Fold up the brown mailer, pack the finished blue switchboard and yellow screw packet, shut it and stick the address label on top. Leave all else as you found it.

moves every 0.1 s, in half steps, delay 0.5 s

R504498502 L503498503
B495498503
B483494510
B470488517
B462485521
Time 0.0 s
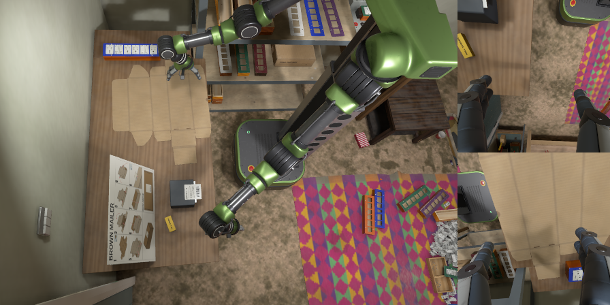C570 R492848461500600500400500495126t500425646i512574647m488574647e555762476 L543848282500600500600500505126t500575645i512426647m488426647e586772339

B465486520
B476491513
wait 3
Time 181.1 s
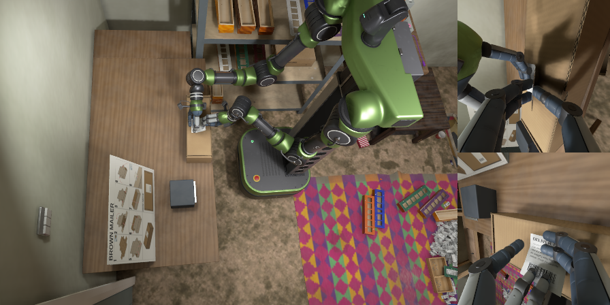C570 R506863403494585448477549584027t500476645i512523646m488518645e590835465 L520862407418557496557582503000t500505645i512492647m488493646e629842369

Rm500513503 Lt500502500i500497500m500497500
Rm500514503 Lt500504500i500496500m500496500
Rm500515503 Lt500509499i500493499m500493500
Rm500516504 L501500499500500494500t500509499i500495499m500495500
Rm500516504 L501504499500500489500t500508499
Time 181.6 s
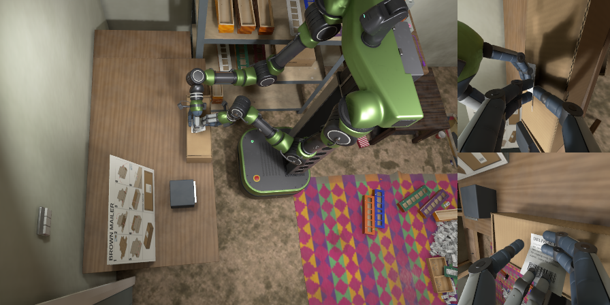C570 R507863403494585448477549584028t500476645i512523646m488519646e590835465 L520861407419559496559581503000t500507646i512491647m488492646e627842370

Rm500517504 L504506499502500484500i500499500
L509506497500500486500
Rm500518504 L514504498
Rm500519504 L518500499
L524498499500500500500t500499500
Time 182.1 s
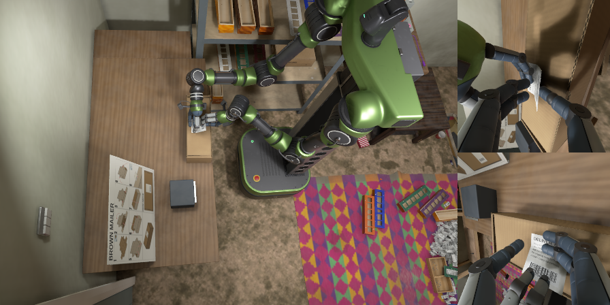C570 R507863402494585448477549584028t500476645i512523646m488520646e590835465 L520861407421562496562579503015t500518645i512485646m488485646e625842370

Rm500520504 L527498499t500498500
L524498499t500498500
Rm500521503 Lt500498500
Lt500498500
Rm500522503 Lt500498500
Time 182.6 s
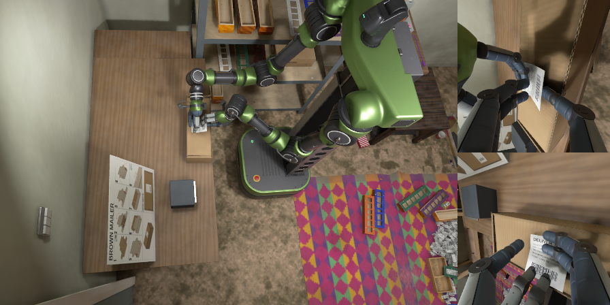C570 R507863402494585448478549584029t500476645i512523646m488520646e591835465 L521862407425566497566575503017t500519645i512485646m488485646e624842371

hold
Lt500498499
Rm500522503
Rm500522503 L504500499500502497500
Rm500523504 L504500499500502494500
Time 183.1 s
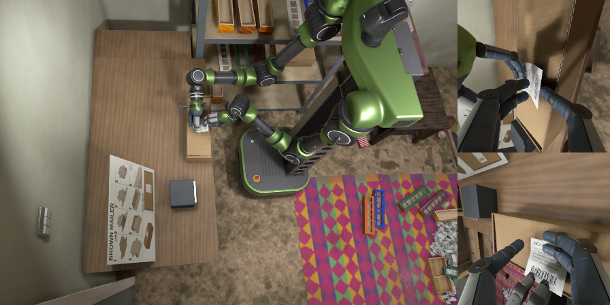C570 R507863402494585448478549584029t500476645i512523646m488521646e590835465 L523862407425566497566575503015t500517646i512485646m488485646e626842370

R500512500 L504500499500500492500
Rm500523504 L503500497500500489500
Rm500524504 Lt500501500
L500502497
L501502499500500497500
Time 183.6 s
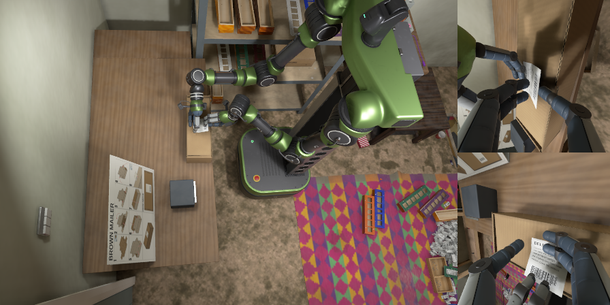C570 R507862402494585448478549584029t500476645i512523646m488522646e590835465 L524862407426567497567574503013t500515645i512485646m488485646e626842370

Rm500525504
hold
Rm500526504 L501500499
hold
hold
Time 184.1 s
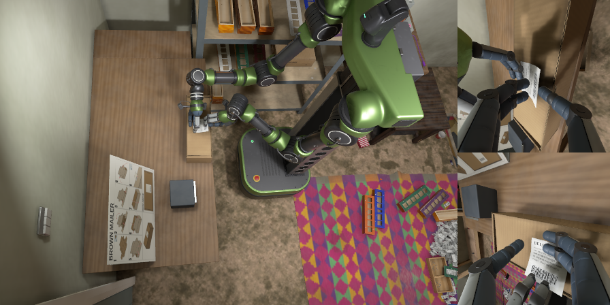C570 R507863402494585448478549584029t500476645i512523646m488521646e590835465 L524862407429571497571571503014t500516645i512485646m488485646e624842371

Rm500527504 L504502499
L510502499
L516500499501500504500
Rm500528504 L520500498500500508500
hold
L510500499
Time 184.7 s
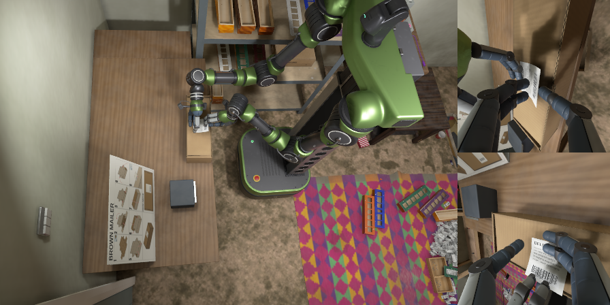C570 R507862402494585448478549584029t500476645i512523646m488521646e590835465 L525862407429571497571571503014t500516645i512485646m488485646e624842371

R500512500m500529504
hold
hold
L510496499500500514500
Rm500529503 L520492498499500528500
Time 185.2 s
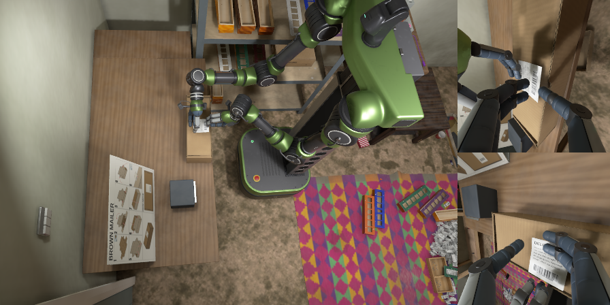C570 R507862402494585448478549584029t500476645i512523646m488522646e590835465 L527862407427568497568573503014t500516645i512485646m488485646e627842370

L534486487497500541500
Rm500530503 L545482472499500545500
L551478452500502544500
L551474435500504538500
L542472413504508527500
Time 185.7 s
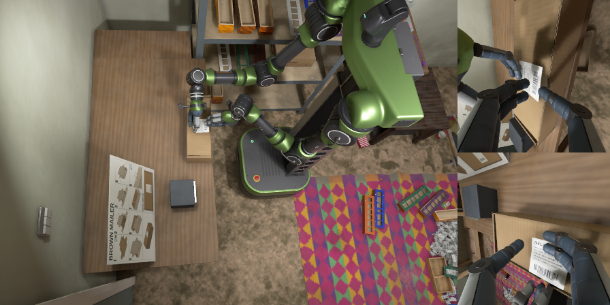C570 R507862402494585448478550584029t500476645i512523646m488522647e590835465 L528861408423564497564577503014t500516645i512485646m488485646e631843368

Rm500531503 L531470396505512514500
L523468385507514507500
L519468377506516503500
L516468375507516502500
L513468380507516502500
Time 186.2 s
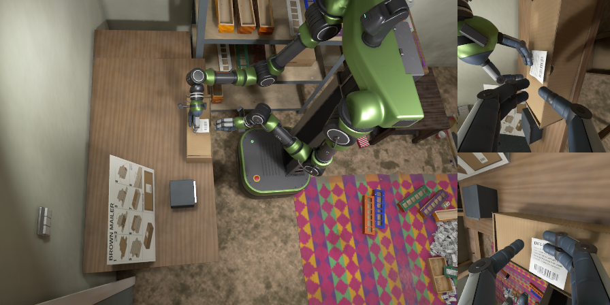C570 R507862402494585448478550584030t500476645i512523646m488522647e590835465 L537856398408540498540592502014t500516645i512485646m488485646e653842355

L509478414
L506488451501506501500
Rm500532502
L502500493
hold
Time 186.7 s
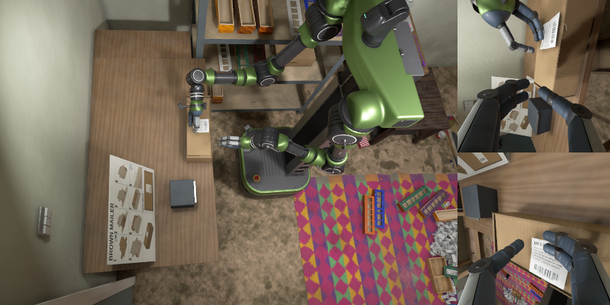C570 R507862402494585448477550584030t500476645i512523646m488522647e590835465 L541850374408537511538593502014t500516645i512485646m488485646e669838362

hold
hold
hold
L499502499
hold
Rm500532502
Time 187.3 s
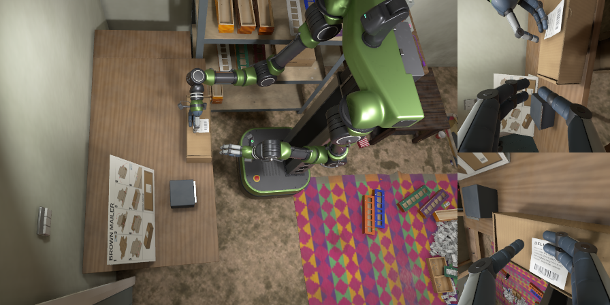C570 R507862402494585448478550584030t500476645i512523646m488523646e590835465 L542848368408537514537593502014t500516645i512485646m488485646e669838366

L500502497
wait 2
R501498501
R503482503
R508472503
R520472503503500503500m500525501
R534486507521508508500m500517500
R546500508541516514500
R553512510558522517500m500502500
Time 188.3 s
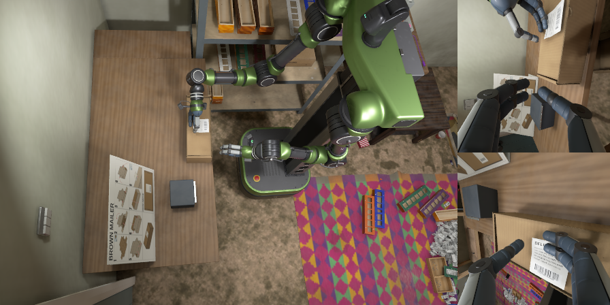C570 R507862402494585448478550584032t500476645i512523646m488527647e590835465 L541848368408537514537593502014t500516645i512485646m488485646e669838366

R555516511563526520500m500486501
R553518513566528520500m500479500
R551520513562526519500m500478499
R537526509545520515500m500481497
R521530505
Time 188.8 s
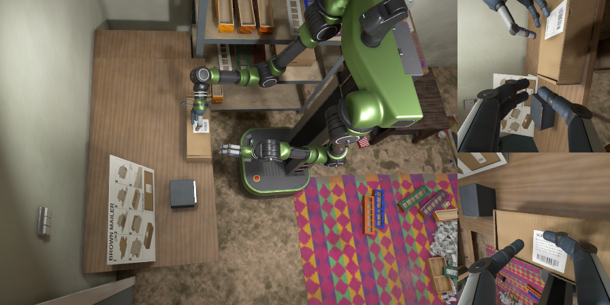C570 R512859404488591461480536591045t500476645i512523646m488553649e597837464 L541848368408537514537593501014t500516645i512485646m488485646e669838366

R510524502
R504512499
R503496500501500499500
R499484499
R477480497t500500501
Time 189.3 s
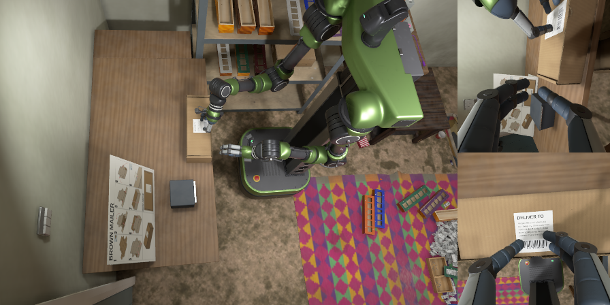C570 R521864407473596503494496600032t500476645i512523646m488527648e607840462 L541848368408537513537593502014t500516645i512485646m488485646e669838366

R458486496
R460504496
R476522498
R493522498
R500512500
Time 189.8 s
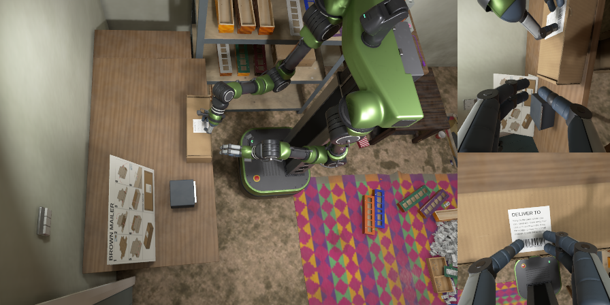C570 R521864408472596505495493600030t500476645i512523646m488523647e606840461 L541848368408537514537593502014t500516645i512485646m488485646e669838366

R503496500t500499500
R497484500
R477482497
R458486496
R462504498
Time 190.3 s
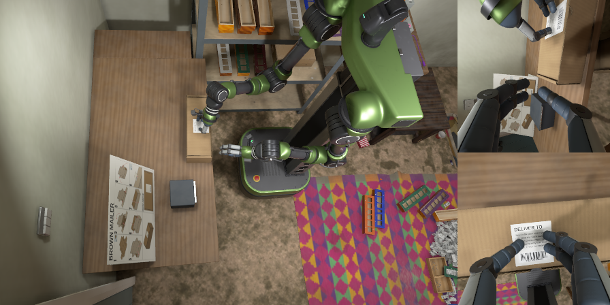C570 R515865407472596505495494600029t500477646i512523646m488523647e602838460 L541848368408537513537593502014t500516645i512485646m488485646e669838366

R477520499
R493522498
R500512497
R501496499
R501484499
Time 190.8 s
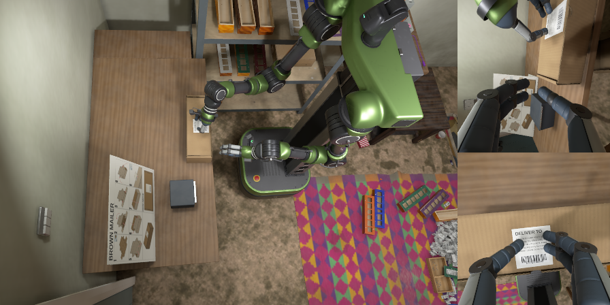C570 R511862407473596505495493600030t500476646i512523646m488523647e598837458 L541848368408537513537593502014t500516645i512485646m488485646e669838366

R501482499
R503484497
hold
hold
hold
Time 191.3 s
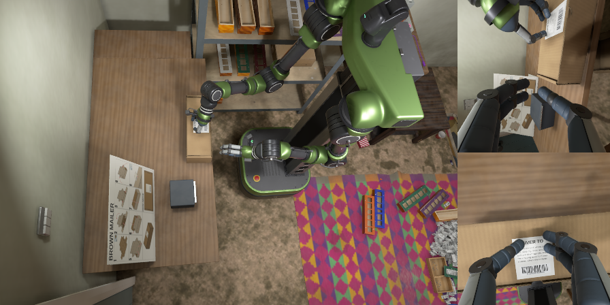C570 R509864407473596505495494600030t500476645i512523646m488523647e597836458 L541848368408537513537593502014t500516645i512485646m488485646e669838366

hold
R508470512t500492500i500509500m500508500 L503500497t500509500i500491500m500491500
R515440530t500483500i500517500m500517500 L506498497t500518500i500483500m500482500
R521424557t500477500i500523500m500523500 L509498497t500524500i500476500m500476500
R523428580m500518500 L511498497t500525500i500475500m500475500
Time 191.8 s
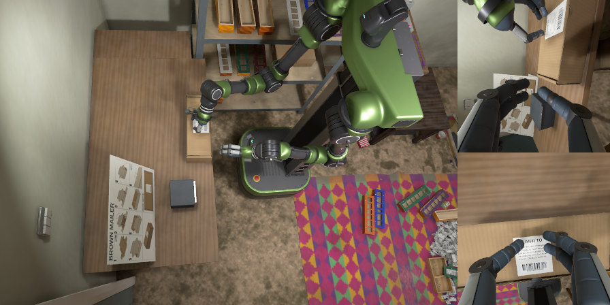C570 R509862407472596505495493600030t500476646i512523646m488523647e597836458 L541848368408537513537593502014t500516645i512485646m488485646e669838366

R524436595 L511498497i500482500m500482500
R524442604 L509498497
R524444607i500502500 L509498497
R524448604 L509498497
R518462574 L507498496
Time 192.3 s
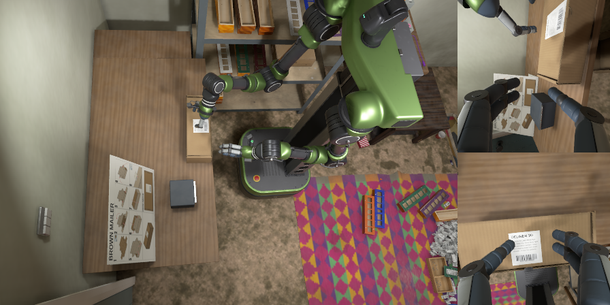C570 R511852415472596505495494600072t500454646i512544647m488544647e597837460 L542848368408537514537593502061t500540646i512462647m488462647e670838366

R512480541
hold
hold
hold
hold
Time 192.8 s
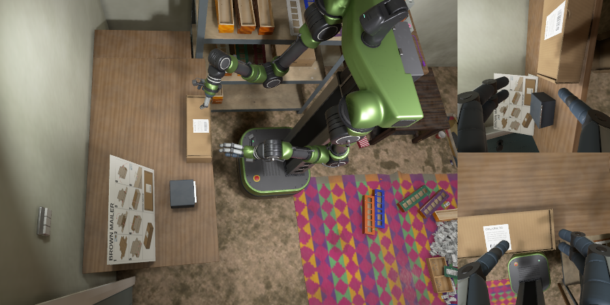C570 R515841436472596505495494600079t500451646i512548647m488548647e598838466 L543847368408537514537593501079t500549645i512452647m488452646e671837366

hold
hold
L504500499
hold
hold
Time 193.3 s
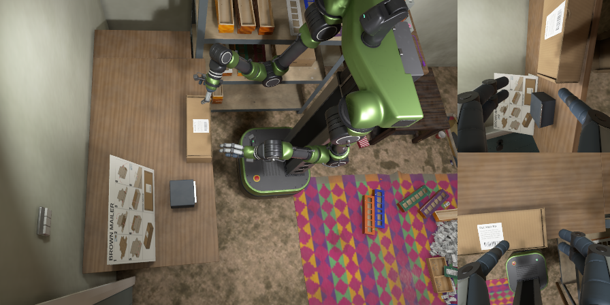C570 R516840438472596505495493600079t500451646i512548647m488548647e598838467 L543847368408537514537593502079t500549645i512452647m488452646e671837366

hold
hold
L503500497
hold
hold
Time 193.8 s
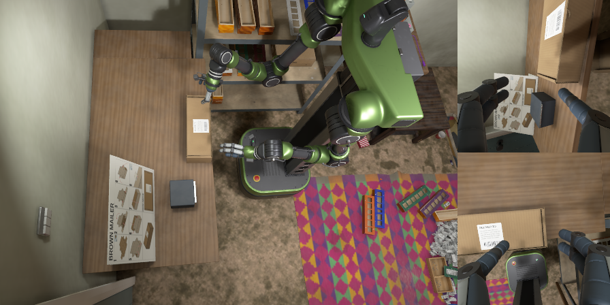C570 R516840438472596505495493600079t500451646i512548647m488548647e598838467 L544847368408537513537593502079t500549645i512452647m488452646e671837366

done
